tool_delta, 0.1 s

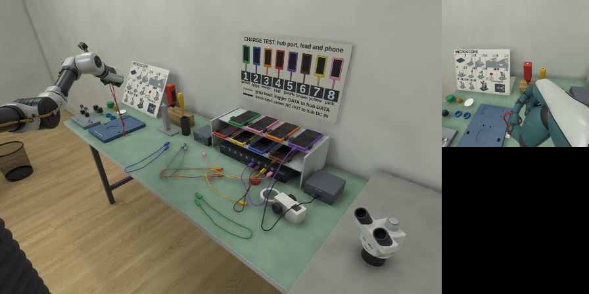R -519 369 1185, -45 74 50, 75 0 67, 0, tips 18 39 107, 19 51 108, 7 45 63, -10 43 56, -22 42 51. Base. Camera 1442, -2 52 85, 100 4 0

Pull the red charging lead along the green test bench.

R492505492499498501500t502512493i503489492m500500500r500500500l501499500 B500500500
